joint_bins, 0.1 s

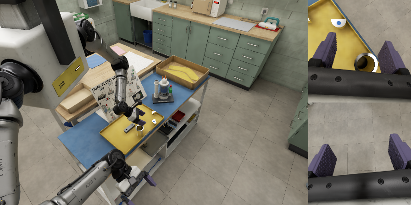R joints 56 57 -99 120 -2 -84 -69, 472 -312 324, 75 -34 -57, -41 -91 0, 94. L joints 14 40 -82 106 -31 -78 -72, 331 207 140, 74 22 -64, 29 -96 0, 75. Torso joints 612. Base. Camera 552 -516 1012, -14 71 -69, 98 19 0

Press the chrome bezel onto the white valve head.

128 128 128 128 128 128 128 255 127 123 127 121 126 129 130 203 128 128 128 128
